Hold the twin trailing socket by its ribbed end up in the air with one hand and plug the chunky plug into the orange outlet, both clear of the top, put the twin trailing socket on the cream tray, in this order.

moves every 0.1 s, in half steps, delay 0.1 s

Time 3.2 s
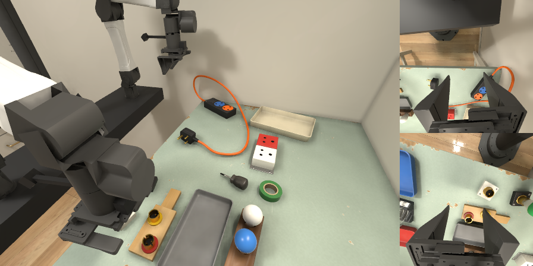C536 R448593300501600500529500596075 L463562456500600499531501595075

hold
L507502494502496500500
L517508486504490499500
L528514471507480496500
L539518453509470496500
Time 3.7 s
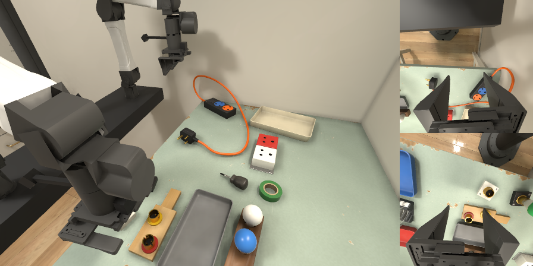C536 R448593300501600500529500596075 L464563455500600500528500596075

L546526430513456493500
L552536413514446489500
L554548400515440486500
L551554397515442484500
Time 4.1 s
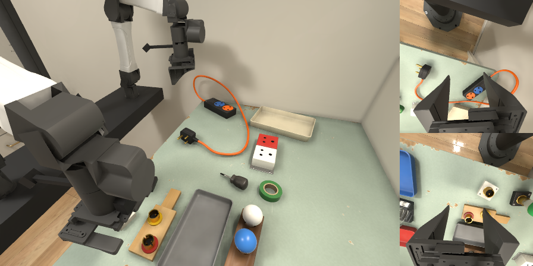C536 R448593300501600500529500596075 L472569440502600509495491600075

L546560392512442481500
L542564384511440477500
L537570381508440474500
L535574380508442472500
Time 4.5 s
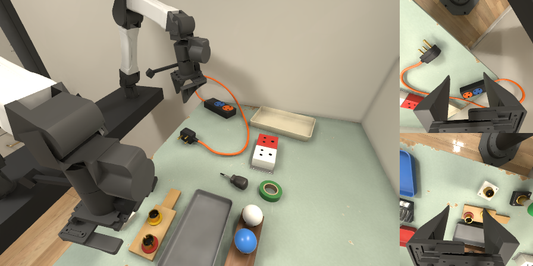C536 R448593300501600500529500596075 L480581419508598519454486588075

L525572392504448472500
L517562408503458475500
L512548432502468479500
L509534449500478484500
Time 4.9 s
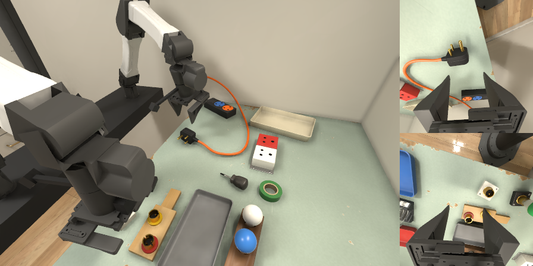C536 R448593300501600500529500596075 L483593400517595526426494567075

L507522468500488490500
hold
hold
hold
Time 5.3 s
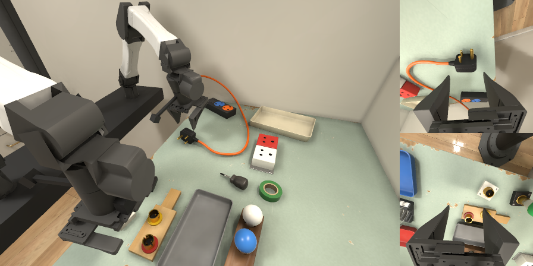C536 R448593300501600500529500596075 L484596396519594528421498562075

hold
L502528500502502502500
L499548504504504507500
L495558507
L493558508501504506500
L495552507
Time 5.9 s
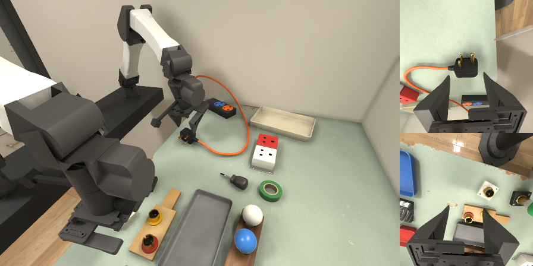C536 R448593300501600500529500596075 L484602396518594528422496563075

L497546507
L497532507
hold
hold
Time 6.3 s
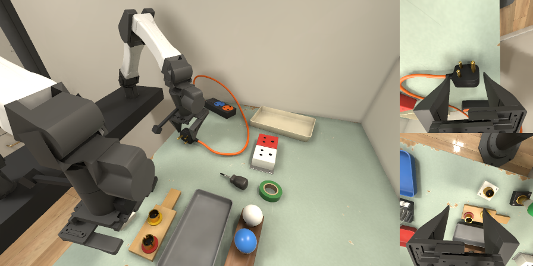C536 R448593300501600500529500596075 L483608396518594528423496564075

L497514507503500503460
L497516505503500503460
L497514505501500504460
L499514504501500504490
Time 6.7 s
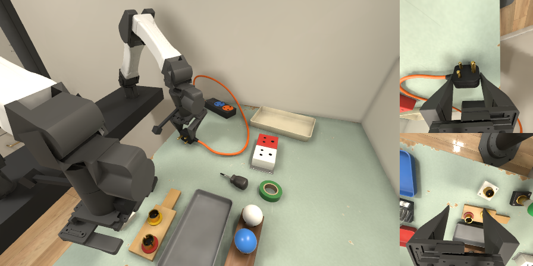C536 R448593300501600500529500596075 L483608396518594528423495564058

L497514505503500503490
L497514505503500503490
L499514504501500504490
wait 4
L502488502500500500500
L505464497496500499500
L507438494494504499500
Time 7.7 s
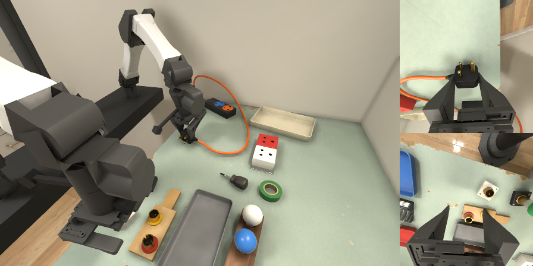C536 R448593300501600500529500596075 L483607396517594528423495564052

R500498502 L506412490487512499500
R505484511503498497500 L504402491479524498500
R511468522507498494500 L500406498474538502500
R519444539510496492500 L490420508470554503500
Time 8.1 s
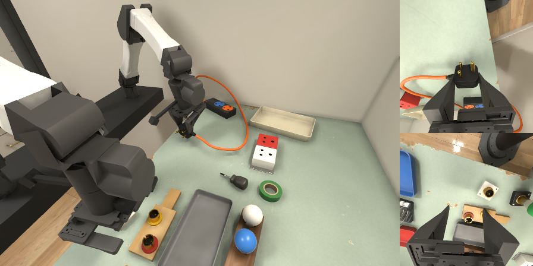C536 R448593300501600501529499596075 L482598397516596523428495570052

R526426554516494488500 L482436518470566503500
R530412569520492487500 L482446520469574497500
R533410583524492487500 L486448520467578489500
R540422598528492488500 L489446517462582478500
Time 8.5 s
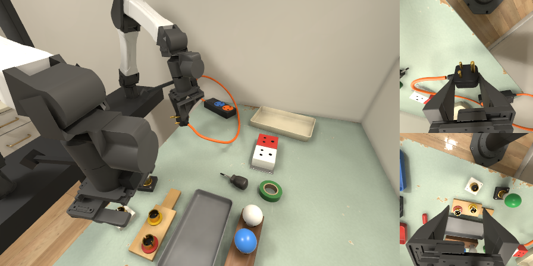C536 R451583310504599511525488596075 L479588401517599500462507592052

R546440609532492489500 L493444514461584470500
R559460618535490484500 L494446510464584465500
R564480625539490483500 L497450507467580460500
R562488632542488485500 L502456508471574453500
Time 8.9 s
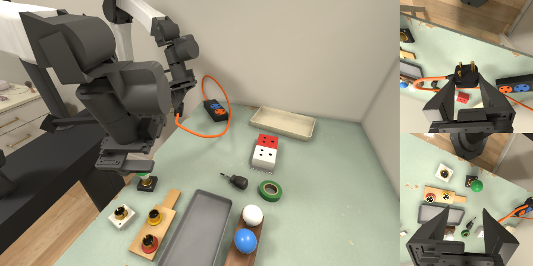C536 R461570330513594532516467593075 L476581407522593472516525595052

R555488637542486487500 L504458509472570449500
R544484644542482487500 L506456507473570444500
R534480646543480489500 L507454503475568442500
R528480645543480491500 L508454498479562441500
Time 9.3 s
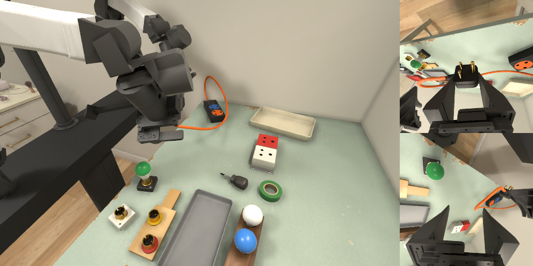C536 R470567356517580558502441581075 L476577413528582449564524573052

R525488640543480492500 L507456494482554445500
R520504629540482495500 L506460490482540455500
R516518617536484496500 L503464487483528469500
R512522600530486497500 L502468483485518481500
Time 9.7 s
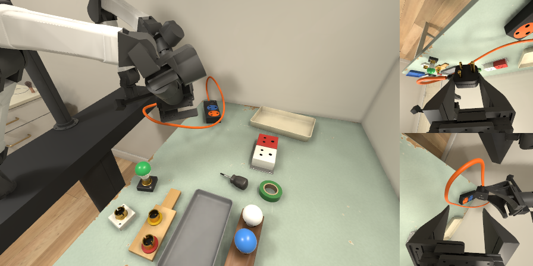C536 R475564383512559580489421560075 L476573416533569436588503547052

R506526583524486499500
R503528559518488500500
R501524541513492501500
R497518523
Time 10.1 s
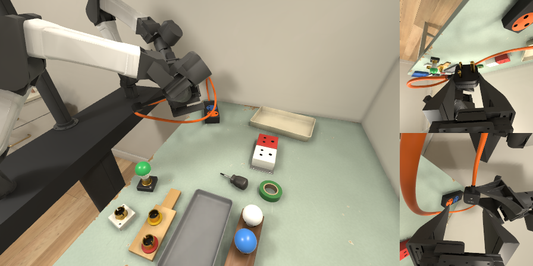C536 R477566399507544590480413545075 L476572416532567433590499543052

hold
hold
hold
hold
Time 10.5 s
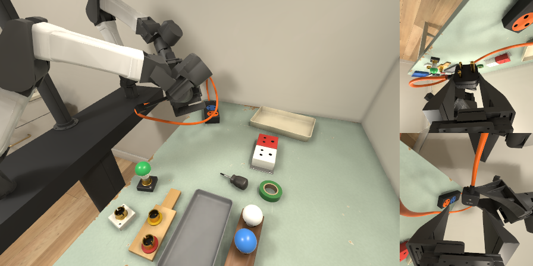C536 R477567401506542591479412542075 L476572416532567433590499543052

hold
R496514519504494507495
R497514533508490508500
R499516549510488508500
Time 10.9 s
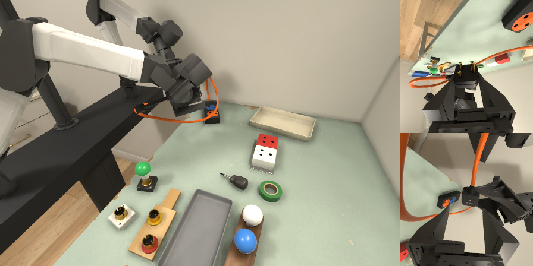C536 R477567402505541591479411541070 L476572416532567433590499543052

R500518557510486506500
R505520558
R505522550
R502520538
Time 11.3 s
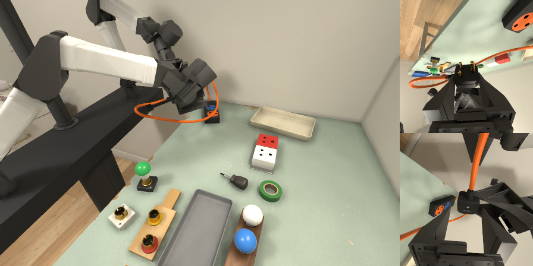C536 R477570412497536593479409535070 L476572416532567433590499543052

R505520530500500500500
hold
R504514509498502500460
R503510505498502500460
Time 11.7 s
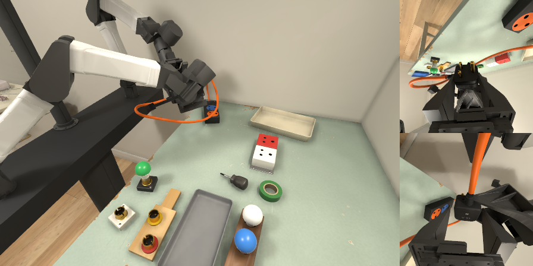C536 R477572417496536593479408534070 L476572416532567433590499543052

R503510505500500500460
R505514503498502500490
R505514503498502500490
R505514505498502498490
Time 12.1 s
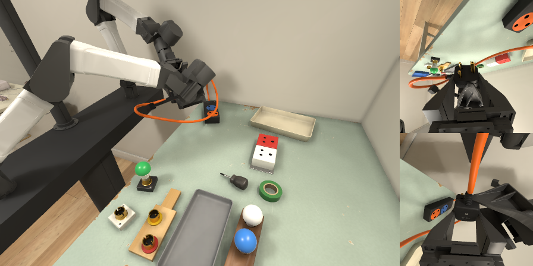C536 R477571417496535594479408534044 L476572415532567433590500543052

R503514505498502498490
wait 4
R503514503498502500500 L505474485490506490521
hold
R503514503498500500490 L505468493
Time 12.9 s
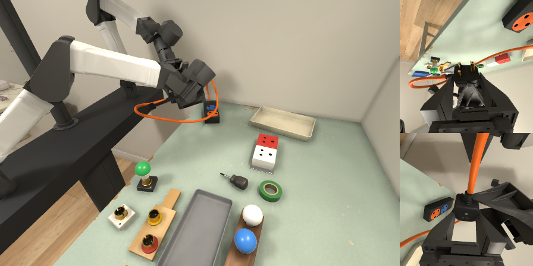C536 R477571417496535594479408534043 L476572415532567433590499543069

R503514503498500500490 L499466504492504493500
R501510504498500500490 L493468522500502498500
R503496503 L493474541506500501500
R502476502498502492500 L506490556516500500500
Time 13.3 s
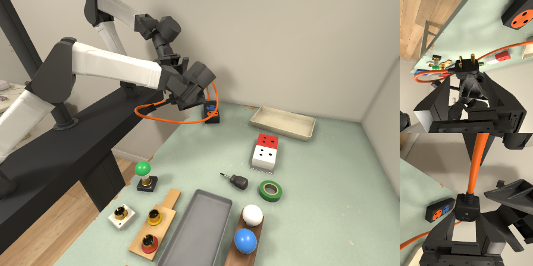C536 R477573417496536593479408535043 L475569418532566432591499542075

R504456499492502483500 L523512569529504502500
R506444490480506474500 L544542580544512503500
R509430484469508464500 L557572592555520506500
R511422475462508457500 L556590598556528514500
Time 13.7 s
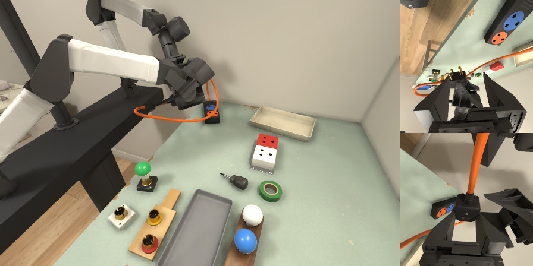C536 R478574415502548588474415546043 L480574432528580447593491536075

R512420469457508452500 L551592599555532519500
R513424464455510453500 L548588596550536522500
R512432462453510455500 L546580588540534524500
R512438462456510459500 L556564569527526521500
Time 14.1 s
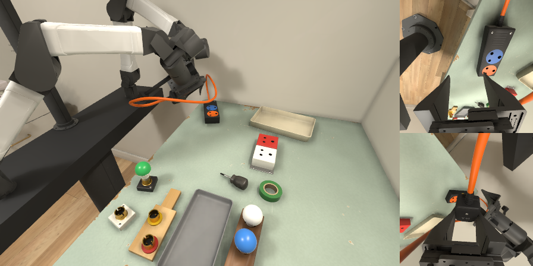C536 R480567409522571567459444572043 L490592450508596475599494511075

R509442465461510462500 L565550553518518517500
R507444474471508470500 L572536537510512510500
R504446483483504477500 L569528526
L553518517
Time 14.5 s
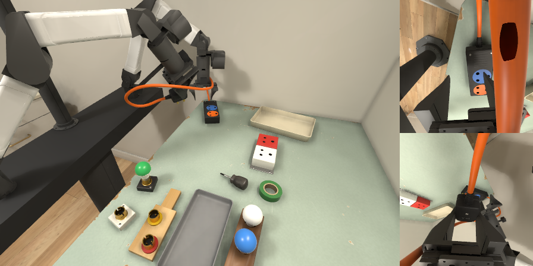C536 R481565403538581545456473586043 L503600459498599484600502499075

R503452493 L536514515
L521510514
hold
hold
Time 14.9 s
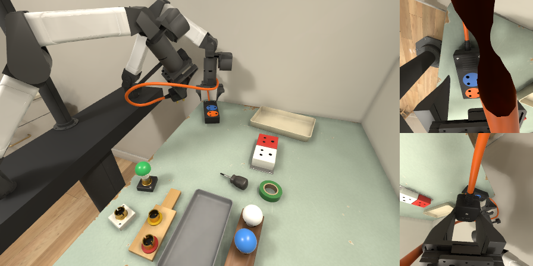C536 R481564403539581544455475586043 L509602459497599484600503499075

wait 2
L505516513504498501500
L502528518506498501500
L505540521508498498500
L507548523508498498500
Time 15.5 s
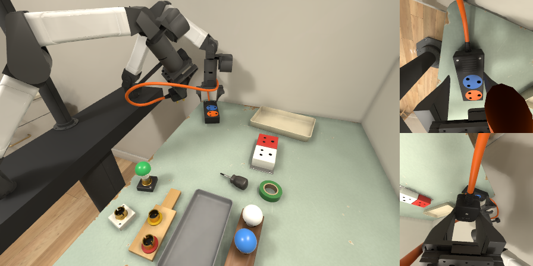C536 R481564403539581544455475586043 L509604460497599485600503499075

L504558520
L500562516504498501500
L493568514
L488560511
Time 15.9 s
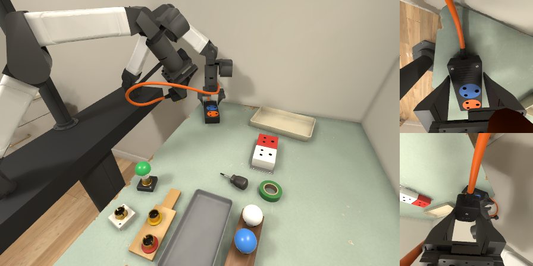C536 R481564403539581544455475586043 L511610462500599489600500499075

L487548507
hold
hold
L490522500510498506490
